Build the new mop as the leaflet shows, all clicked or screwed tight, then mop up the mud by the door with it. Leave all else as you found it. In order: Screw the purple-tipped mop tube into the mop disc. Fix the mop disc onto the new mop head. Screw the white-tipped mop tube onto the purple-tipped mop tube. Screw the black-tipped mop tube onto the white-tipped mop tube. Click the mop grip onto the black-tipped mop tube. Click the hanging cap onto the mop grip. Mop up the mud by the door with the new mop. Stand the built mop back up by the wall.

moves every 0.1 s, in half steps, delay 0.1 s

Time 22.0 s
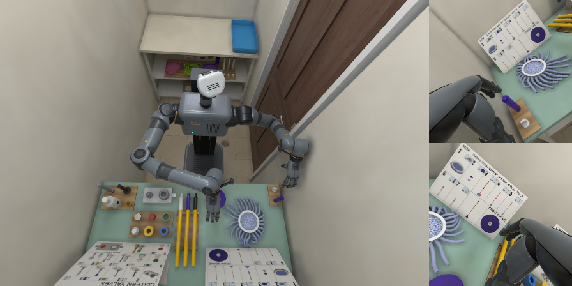C564 R518749276500600500497500400096t517487622i529606624m506607625r482607621e431703325 L620751321500600501502499600096t517513622i529394623m506393625r482393621e617757416

hold
R500494500 L500494500
R500480500e500482500 L500480500e500482500
R500464500e500464500 L500464500e500464500
R499456502e500456500 L499456502e500456500
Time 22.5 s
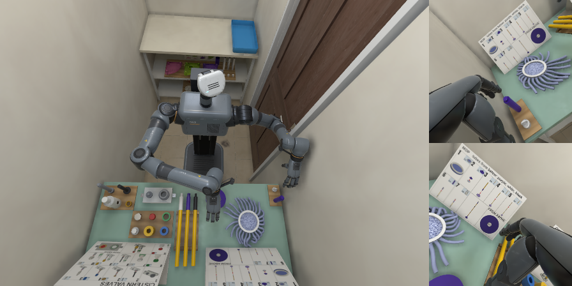C564 R518745276500600500497500400096t517487622i529606624m506607625r482607621e432702325 L620748321500600501502499600096t517513622i529394623m506393625r482393621e617755415

R499458502e500458500 L499458502e500458500
R500466500e500464500 L500468500e497464503
R500484500 L500484500
hold
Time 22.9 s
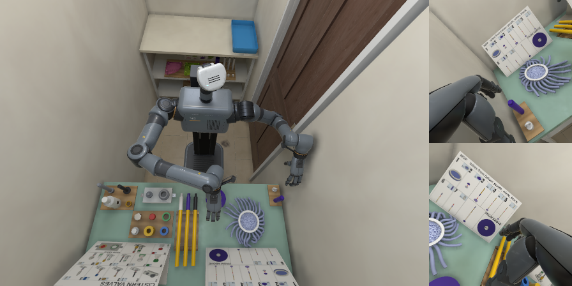C564 R518737276500600500497500400096t517487622i529606623m506607625r482607621e432692325 L620740321500600501502499600096t517513622i529394623m506393625r482393621e617746416

hold
hold
hold
hold
B508500500
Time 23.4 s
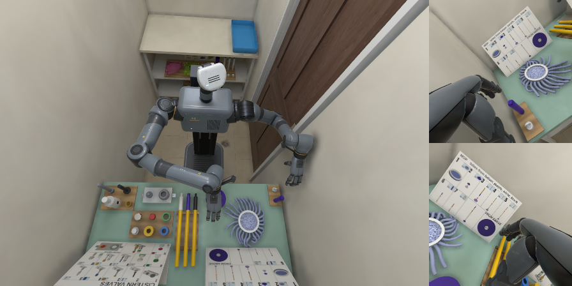C564 R518738277500600500497500400096t517487622i529606623m506607625r482607621e432692325 L620740321500600501502499600096t517513622i529394623m506393625r482393621e617746415

B522500500
B534500500
R498508485 B536500500
B527500500
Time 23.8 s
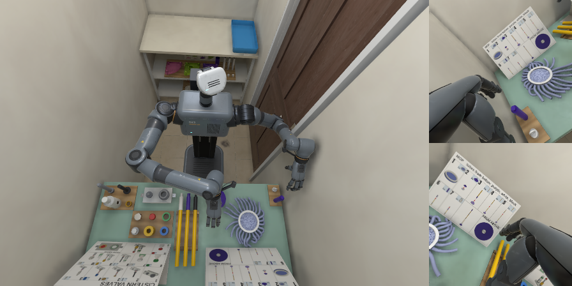C564 R518737267500600500498500400096t517487622i529606623m506607625r482607621e431692317 L620740312500600501502499600096t517513622i529394623m506393625r482393621e617746408

hold
hold
hold
hold
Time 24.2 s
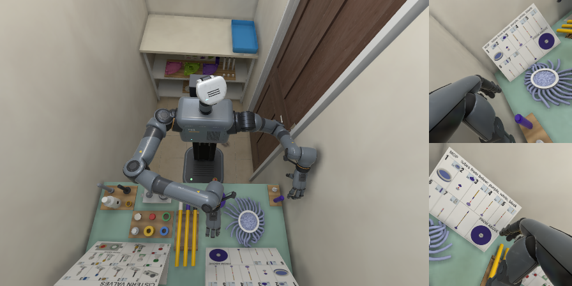C564 R517738261500600501497501400096t517487622i529606623m506607625r482607621e431692310 L620740306500600501502499600096t517513622i529394623m506393625r482393621e617746401

hold
L499506483
hold
hold
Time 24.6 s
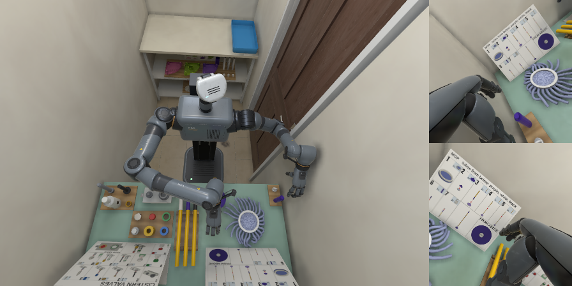C564 R517738261500600501497501400096t517487622i529606623m506607625r482607621e431692310 L620740306500600501502499600096t517513622i529394623m506393625r482393621e617746401

hold
hold
R525490506505498485500t500503501i500497501m500496500r500496500 L489524496497498503500t500497501i500503501m500504500r500504500
R551480511511494472500t500509502i499491501m500491500r501491500 L477550493496498505500t500491502i499509501m500509500r501510500
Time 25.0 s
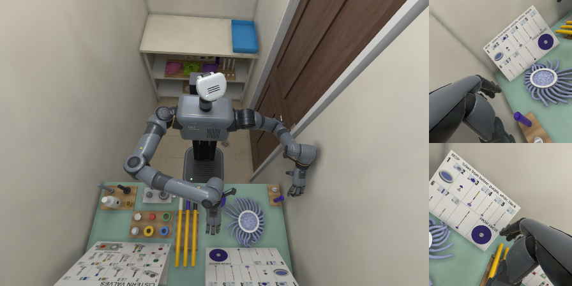C564 R520737263504600502498502400096t517488622i529605624m506606625r482606621e431693310 L619742307499600500501500600096t517512622i529395624m506394625r482394621e616747402

R561472519512494466500t500511501i499489501m500488500r501488500 L471558498494498506500t500489501i499511501m500512500r501512500
R562470523511494464500t500511501i499488500m500488500r501488500 L471556499494498506500t500489501i499512500m500512500r501512500
R560470523511494464500t500511500i499489500m500488500r501488500 L471554499494498506500t500489500i499511500m500512500r501512500
R559470518511494464500t500511500i499488500m500488500r501488500 L471556498494498506500t500489500i499512500m500512500r501512500
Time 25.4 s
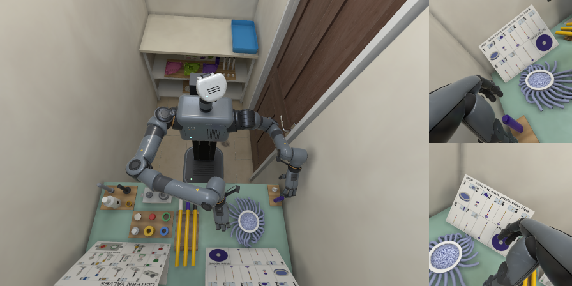C564 R534731267529595511504510401072t517501624i528590625m506591625r484590621e433697309 L613754306494600496499504600072t517498624i528410625m506409625r484410621e609753408

R556462515511494464500t500511500i499488500m500488500r501488500 L472554496493498508500t500489500i499512500m500512500r501512500
R550454515513494464500t500511500i499489500m500488500r501488500 L472550496493498508500t500490500i500504500m500505500r500505500
R547448517513494464500t500510500i499488500m500488500r501488500 L471548498494498506500t500497500i500504500m500505500r500504500
R547450517513496464500t500509500i499489500m500488500r501489500 L471548498496498507500t500498500
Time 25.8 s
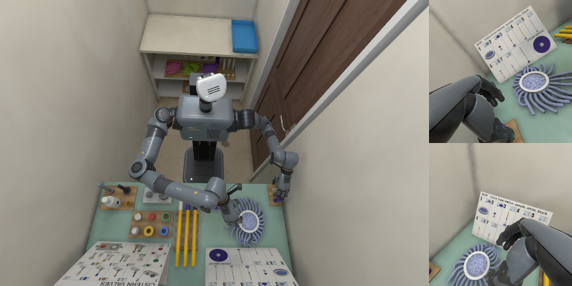C564 R545722270549585520511516402047t517513624i526577625m506578625r485577621e434700309 L607764305490599491498508600051t517487624i527419625m506419625r484419621e603757412

R546450514513496464500t500509500i499494500m500495500r500495500 L472548496496500507500t500498500i500503500m500502500
R545448512513496464500t500505500i500499500r500496500 L475546494496500507500t501483498i499510499m500505499
R540442506513496464500t501513497i499491498m500495499 L475544494496500507500t500498500i500502500m500501500
R532438504515496465500t500501500i500498500m500497500 L473540494496502507500i500498500m500499500
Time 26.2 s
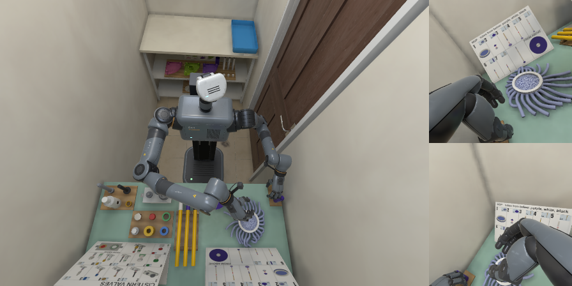C564 R556709274570564530521522405027t517525623i525568625m506569625r486568621e438706309 L600775304484598488497512599036t518478623i526427624m506424624r485421621e595761416

R529438502514496467500t500506499i500496499m500498499 L473538494496502507500
R529436502514498467500t501520494i499490497m500495498 L473536492495502509500
R528436498517498465500t499499500i500502500m500501500e525528501 L473534492495502509500
R523438494517498465500 L475532492496502507500i500499500
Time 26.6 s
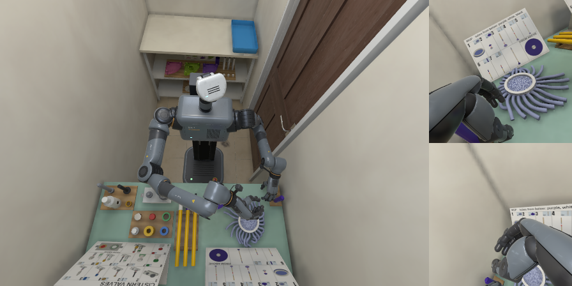C564 R562696274582544537528526408008t518537621i525560623m506565623r486568621e441708308 L595782302478597485497514599046t517484624i526422625m506421624r485421621e591762417

R516440490519498466500t499488503 L476530490496502507500
R509438486518498468500 L474524488498504508500
R505438483518500468500 L474522488498504508500
R504438480519500466500 L474522488498504508500
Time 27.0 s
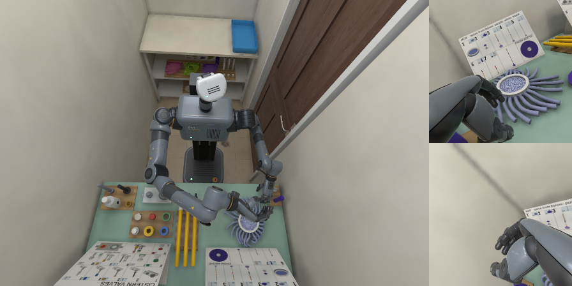C564 R566681272588518543536531412024t517526623i525567624m506568624r486568621e447713309 L589788300473595484499517599046t517484624i526422625m506421624r485421621e587764417

R501442477521500467500 L477520487498504508500
R496446474522500469500 L477514485498506508500
R489452469522500469500e514508502 L477510485500506508500
R483456466522502469500e506506502 L479508485500506508500
